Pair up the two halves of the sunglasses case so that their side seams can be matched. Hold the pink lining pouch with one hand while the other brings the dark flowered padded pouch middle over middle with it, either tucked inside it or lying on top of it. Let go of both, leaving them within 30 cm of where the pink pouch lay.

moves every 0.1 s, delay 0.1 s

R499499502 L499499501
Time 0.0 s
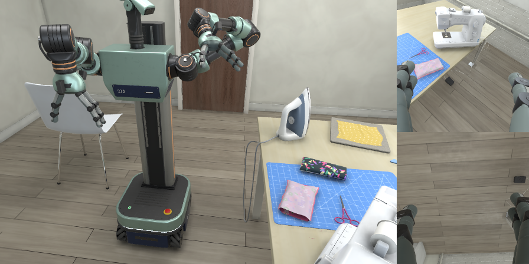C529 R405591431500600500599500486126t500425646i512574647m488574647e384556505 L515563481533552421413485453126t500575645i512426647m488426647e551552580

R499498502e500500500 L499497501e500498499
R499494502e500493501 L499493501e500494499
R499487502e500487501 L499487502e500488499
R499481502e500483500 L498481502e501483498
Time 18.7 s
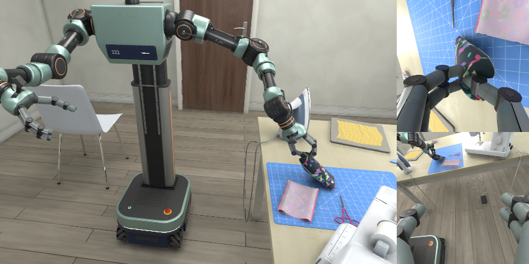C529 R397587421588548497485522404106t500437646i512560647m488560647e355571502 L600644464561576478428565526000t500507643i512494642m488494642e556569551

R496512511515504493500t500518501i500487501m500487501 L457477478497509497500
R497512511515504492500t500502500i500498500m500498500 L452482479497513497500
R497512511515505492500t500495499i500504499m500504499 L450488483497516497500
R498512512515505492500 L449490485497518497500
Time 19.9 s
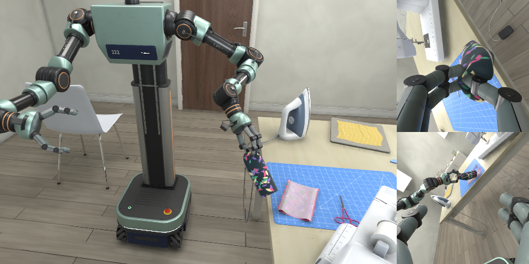C529 R394603433599517500487581442102t500440646i512559647m488559647e351588512 L539629446537564433465576555000t500507643i512494642m488494642e552580556

R498512511515504492500 L450491501497519497500
R498511511514504492500 L451491499497519498500
R498512512514504492500 L450491497497519499500
R497512511515504492500 L450492496496518499500
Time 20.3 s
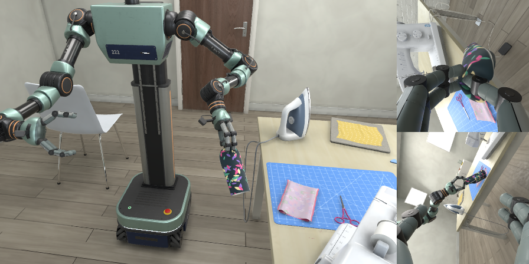C529 R394608437600505497494592462102t500440646i512559647m488559647e350594517 L517626445519560423484580558000t500507643i512494642m488495642e544592560

R497512511515505492500 L449492498496519500500
R497512512515505492500 L448491500495519501500
R498512512515504492500 L450491503495519501500
R498512511515504492500 L450491505495519502500
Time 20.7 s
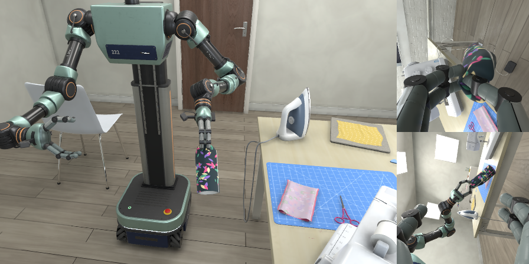C529 R393613441599496490503599483102t500440646i512559647m488559647e350601524 L496622444498556417499583556000t500507643i512494642m488495642e531604563

R498512511514504492500 L451492506495519503500
R498512512515504492500 L450492506495519503500
R499511511515504492500 L450491505495518502500
R499511511514505493500 L450491505494518502500
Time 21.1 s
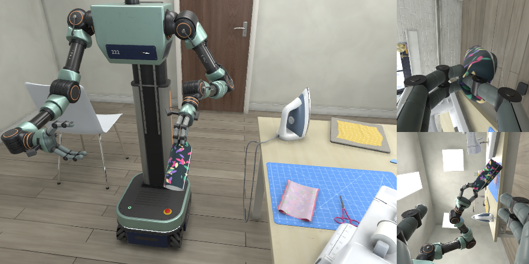C529 R392618445598488482513599505102t500440646i512559647m488559647e350607532 L474619445474549417511587548000t500507643i512494642m488495642e517613565

R498512511514505493500 L450492505495519502500
R498512512515504492500 L450492505495519502500
R498512512515504492500 L450492505495519503500
R499511511515504492500 L451492505495519503500
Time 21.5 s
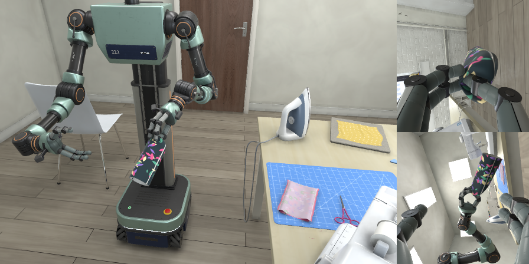C529 R391624449595482473525594525102t500440646i512559647m488559647e351612541 L452616447452542423519591537000t500507643i512494642m488495642e498619564

R499511511515504492500 L451492505495519502500
R499511511515505492500 L449492505495520502500
R498511511514505493500 L450493505495519502500
R499511511513504493500 L454492505495518502500
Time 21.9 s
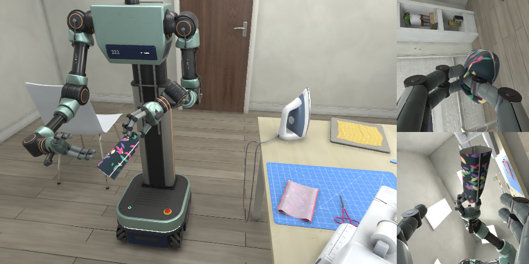C529 R391629453590479462537583542102t500440646i512559647m488559647e352616550 L431613449431535436524594525000t500507643i512494642m488495641e479621559

R500507508509502495500 L470494504497512502500
hold
hold
hold
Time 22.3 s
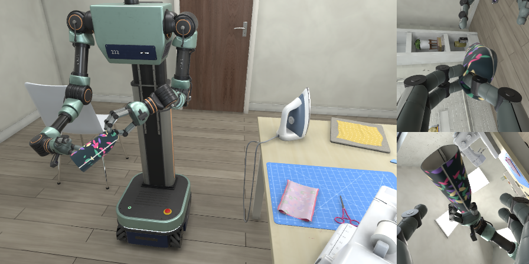C529 R390631455588478458543576549102t500440646i512559647m488559647e353617554 L420611450422531445525595518000t500507643i512494642m488495641e473621556

hold
hold
R500498501 L501500500
L502501500
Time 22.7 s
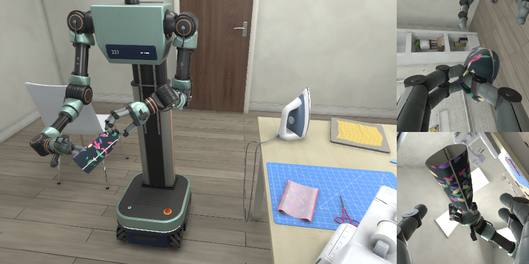C529 R390631455588478458543576549102t500440646i512559647m488559647e353617554 L421611450422531445525595518000t500507643i512494642m488495641e473621556

hold
hold
L500499501
hold
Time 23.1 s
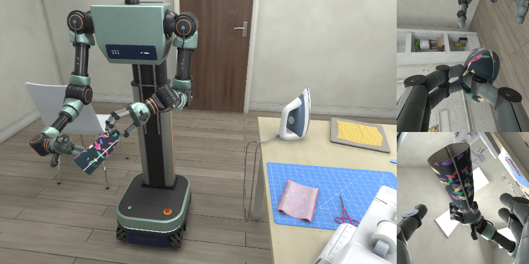C529 R390631455588478458542576549102t500440646i512559647m488559647e353617554 L421611450422531445525595518000t500507643i512494642m488495641e474621556

hold
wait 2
R518494492
R535489483
R544486479
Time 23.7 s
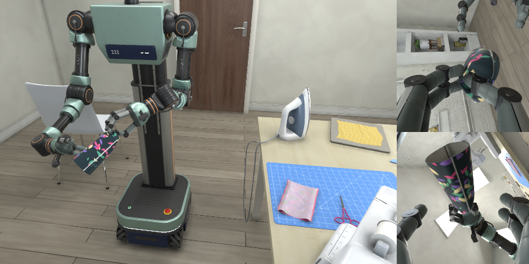C529 R397629451588478458543576549102t500440646i512559647m488559647e358617551 L421611450422531445525595518000t500507643i512494642m488495641e474621556

R540488481
R534489483
R525492488
R514495494
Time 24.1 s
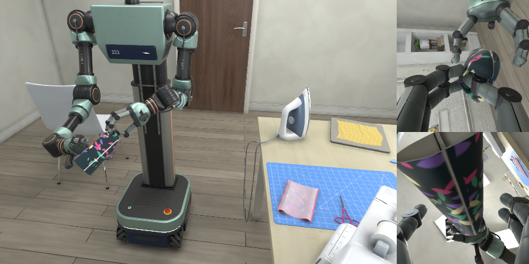C529 R412625444588478458543576549102t500440646i512559647m488559647e367615545 L421611450422531445525595518000t500507643i512494642m488495641e474621556

R505497499
hold
R500499501
hold
hold
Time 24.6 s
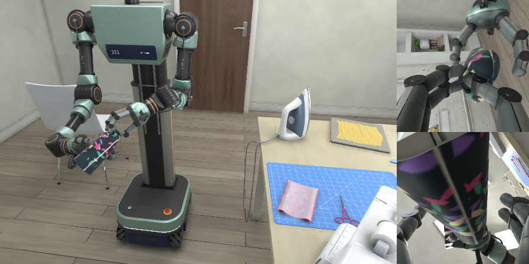C529 R413625444588478458542576549102t500440646i512559647m488559647e367615545 L421611450422531445525595518000t500507643i512494642m488495641e474621556

Rt500511500i500488500m500488500
Rt500525502i500480501m500480501
Rt500525501i500481501m500481501
Rt500526498i500480499m500480499
Rt500526496i500481498m500481498
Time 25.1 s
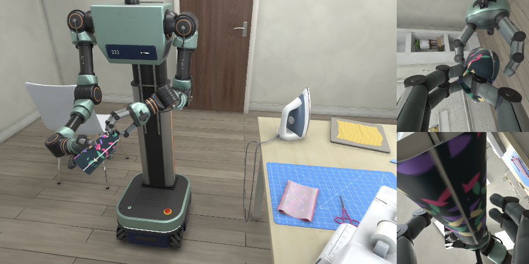C529 R413624444588478458542576549060t500464647i512540648m488540648e367615545 L421611450422531445525595518000t500507643i512494642m488495641e474621556

Rt500523495i500481497m500481497
Rt500520495i500482495m500482495
Rt500519495i500483495m500483495
Rt500515495i500485495m500485495
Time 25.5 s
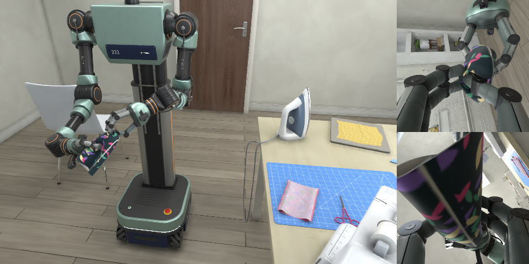C529 R413624444588478458542576549008t500492642i512517643m488517643e367615545 L421611450422531445525595518000t500507643i512494642m488495641e474621556

Ri500487496m500487496
Rt500507497i500487496m500487496
Ri500487496m500487496
Ri500486494m500486494
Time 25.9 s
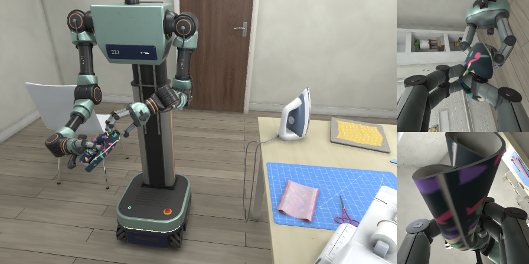C529 R413624444588478458542576549000t500496642i512510643m488509643e367615545 L421611450422531445525595518000t500507643i512494642m488495641e474621556

Ri500485494m500485494
Ri500485493 Lt500503501i500493505m500493505
Lt500517502i500485504m500484505
Rm500487493 Li500481506
Lt500515501i500481504m500487501
Li500480503m500491500
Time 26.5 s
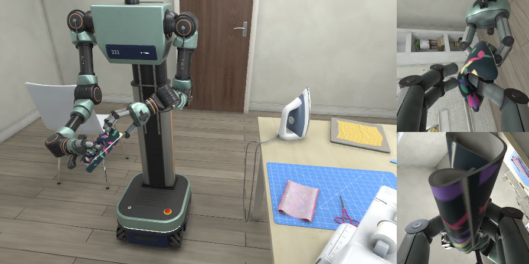C529 R413625444588478458542576549000t500495642i512508643m488507643e367615545 L421611450422531445525595518024t500522645i512479648m488481646e474621556

Li500480502
Li500480500
Li500480499
Li500480497
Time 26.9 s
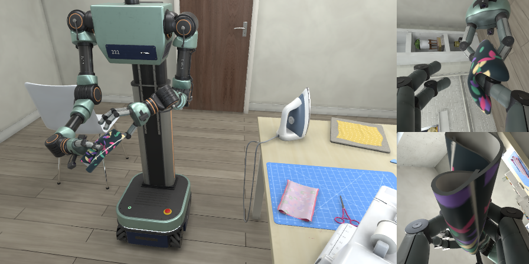C529 R413625444588478458542576549000t500495642i512508643m488507643e367615545 L421611450422531445525595518045t500527645i512455650m488475646e474621556

Li500480496
Li500480495
Li500482494
Li500486495
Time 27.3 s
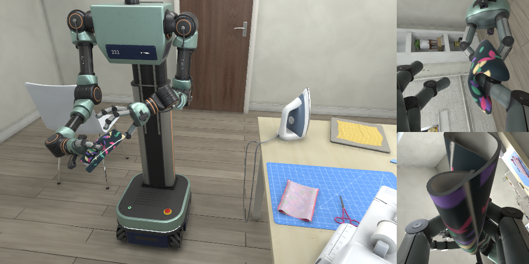C529 R413624444588478458542576549000t500495642i512508643m488507643e367615545 L421611450422531445525595518057t500527645i512431646m488474646e474621556

Li500489496
hold
Li500494498
L499498501i500494498
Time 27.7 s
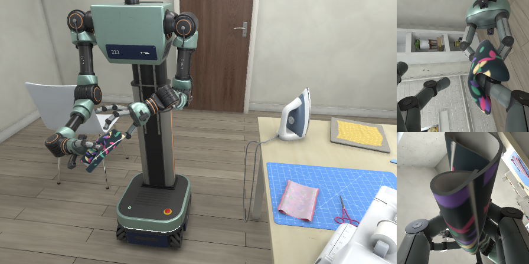C529 R413624444588478458542576549000t500495642i512508643m488507643e367615545 L421611450422531445525595518064t500527645i512418641m488474646e474621556

Li500494498
Li500494497
Li500494497
Li500495497
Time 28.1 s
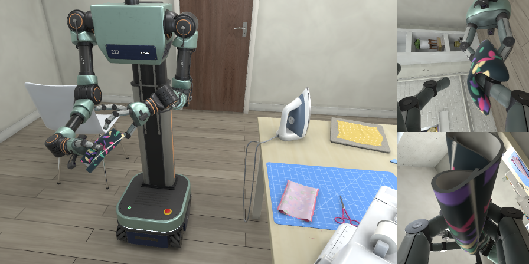C529 R413624444588478458542576549000t500495642i512508643m488507643e367615545 L421611450422531445525595518068t500527645i512410638m488474646e473621556

L508496506
L525489517
L539486523500499498500
L545490521501498497500
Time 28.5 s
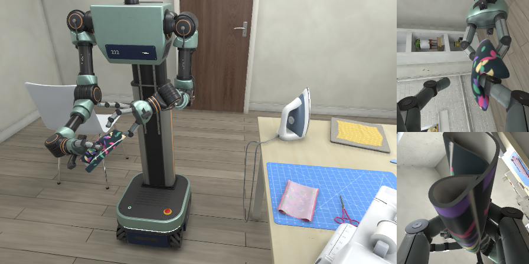C529 R412625443588478458543576549000t500495642i512508643m488507643e367615545 L427608454423532445526595518070t500527645i512406636m488474646e488621559

L544496514503498496500
L545503507505497495500
R499499500 L547508502506496494500
R496493498499501501500 L549512499506495492500
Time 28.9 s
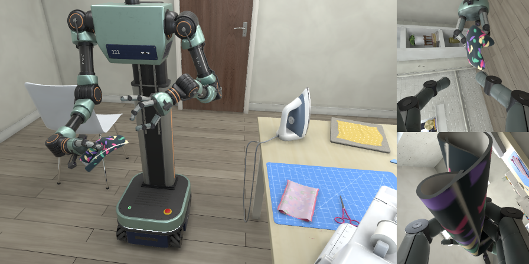C529 R413625444588478458542576549000t500495642i512508643m488507643e367615545 L447608459427540444531592525070t500527645i512406635m488474646e524609560

R494487495 L550513496506495492500
R492484494499502501500 L549513489506495492500
R492484493498502501500 L547513481506495492500
R492485493498502502500 L545513477506495492500
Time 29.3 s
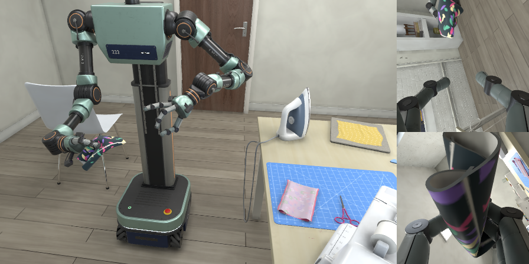C529 R411620441587479456542577547000t500495642i512508643m488507643e366615544 L468614455436552444539585535070t500527645i512406635m488474646e547587555

R492484493 L544513478506495491500
R492485494499502501500 L545513481507495491500
R492485494498502501500 L546512484507495492500
R492485494498502502500 L548512487506495492500
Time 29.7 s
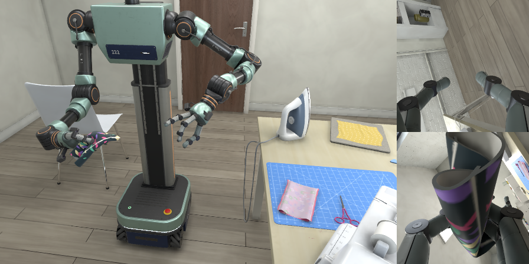C529 R408614438587480455542579545000t500495642i512508643m488507643e365614543 L487621446447565446545576546070t500527645i512406635m488474646e551580550

R492484494 L549513489506495491500
R492484494498502501500 L550514492507495491500
R492484494498502501500 L549513495507495491500
R492484494498502502500 L550513498507494491500
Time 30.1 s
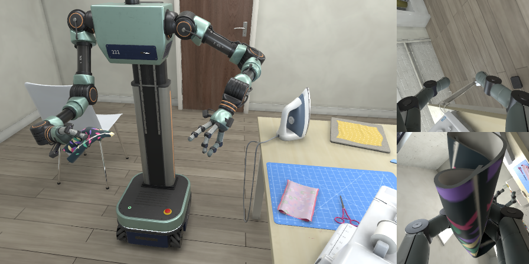C529 R405608435586481453541581541000t500495642i512508643m488507643e363613541 L508627441459576449550565557070t500527645i512406635m488474646e554574547

R492484494 L549513500506494492500
R492484494499502501500 L551513502506495491500
R493486494499502501500 L550513505507495491500
R496491497499501501500 L549513507507495492500
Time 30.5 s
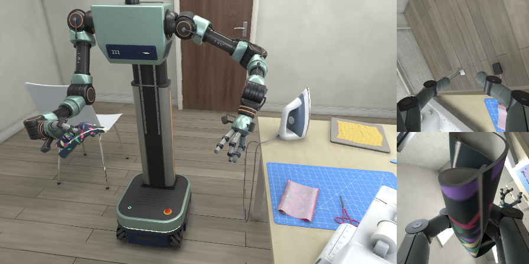C529 R402602432585482451540583539000t500495642i512508643m488507643e361612539 L530633441472584454553553566070t500527645i512406635m488474646e555571546

R498495499 L549512509506495492500
L548512512506495492500
L548512515506495491500
L549512517506495491500
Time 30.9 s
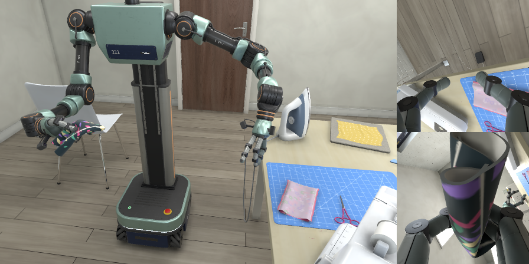C529 R401600431585482451539583539000t500495642i512508643m488507643e361612538 L551639445484591461553541574070t500527645i512406635m488474646e556569546

L548512517506495492500
L549513515507495492500
L549513511507495492500
L551513505506495491500
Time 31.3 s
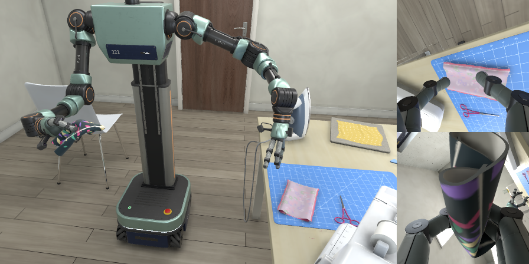C529 R401600431585482451539583539000t500495642i512508643m488507643e361612538 L572645451497595469551528581070t500527645i512406635m488474646e554572544

L547513501506495492500
L527508500504497495500
L509502500502499497500
hold
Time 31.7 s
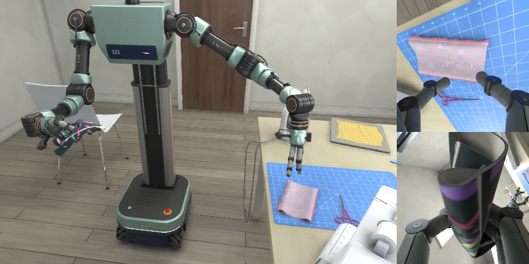C529 R401600430585483451539583539000t500495642i512508643m488507643e361612538 L588650452506597476549518585070t500527645i512406635m488474646e549578536

hold
R499499502
hold
R499500501 L499498500
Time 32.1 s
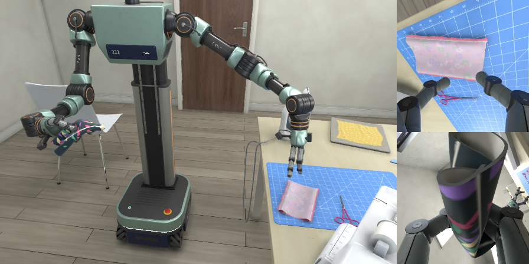C529 R401600431585482451539583539000t500495642i512508643m488507643e361612539 L588650452507597476549517585070t500527645i512406635m488474646e549578536

R498500501
L498498501
hold
hold
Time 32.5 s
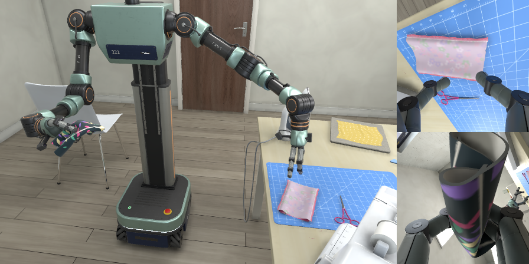C529 R401600431585482451539583539000t500495642i512508643m488507643e361612539 L588650452507597476549517585070t500527645i512406635m488474646e549579536

hold
L504514499505498494500
L507529497509495489500
L504536495509495489500
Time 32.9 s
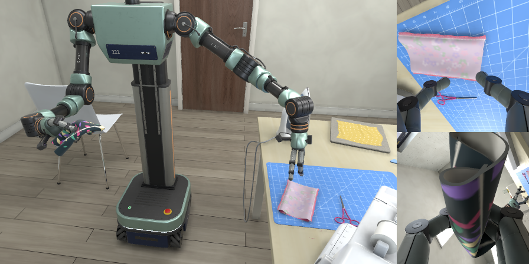C529 R401600431585482451539583539000t500495642i512508643m488507643e361612539 L590656451515597483547508588070t500527645i512406635m488474646e543583530

L503533496508496490500
R499498502 L501526499505498493500
L500520501
L500515502
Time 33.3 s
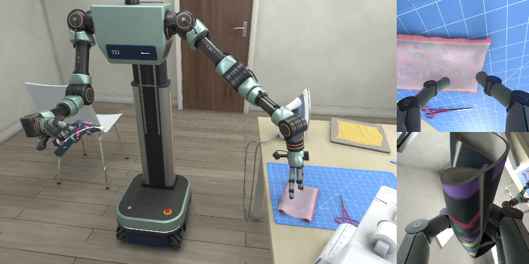C529 R401600431585482451539583539000t500495642i512508643m488507643e361612539 L591668450524597491545497589070t500527645i512406635m488474646e534585518

L499511501
L498506501
L498501501
hold
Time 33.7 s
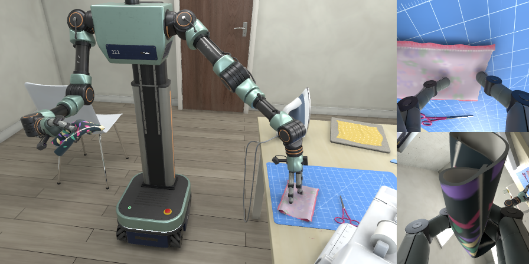C529 R401600431585482451539583539000t500495642i512508643m488507643e361612539 L591671450525596491545497589070t500527645i512406635m488474646e531583513

R500499501 Lt500498500
Lt500497500
Lt500501500m500508500
Lt500500501m500513498
Lt500487501m500513498
